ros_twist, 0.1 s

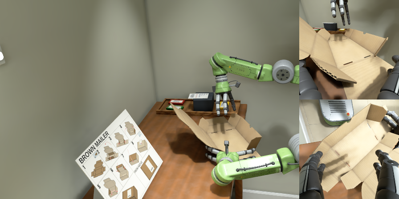R 589 -139 898, -17 31 -93, 17 94 29, 126, tips 18 -74 147, 18 74 146, -18 74 146, -18 -74 146. L 548 91 807, 3 -98 -21, -100 -3 0, 126, tips 18 101 127, 18 -101 129, -18 -102 129, -18 102 128. Base. Camera 374 1415 1638, 34 -86 -38, -94 -32 -12

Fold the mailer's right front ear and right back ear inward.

right_twist: {linear: {x: -0.009, y: 0.076, z: -0.019}, angular: {x: -0.22, y: -0.33, z: 0.58}}
right_gripper: {position: 0.126}
right_thumb: {thumb_x: 0.000, thumb_y: 0.000, thumb_z: 0.000}
right_index: {index_x: 0.000, index_y: 0.000, index_z: 0.000}
right_middle: {middle_x: 0.000, middle_y: 0.000, middle_z: 0.000}
right_ring: {ring_x: 0.000, ring_y: 0.000, ring_z: 0.000}
left_twist: {linear: {x: 0.000, y: 0.000, z: 0.000}, angular: {x: 0.00, y: 0.00, z: 0.00}}
left_gripper: {position: 0.126}
left_thumb: {thumb_x: 0.000, thumb_y: 0.000, thumb_z: 0.000}
left_index: {index_x: 0.000, index_y: 0.000, index_z: 0.000}
left_middle: {middle_x: 0.000, middle_y: 0.000, middle_z: 0.000}
left_ring: {ring_x: 0.000, ring_y: 0.000, ring_z: 0.000}
cmd_vel: {linear: {x: 0.000, y: 0.000}, angular: {z: 0.00}}
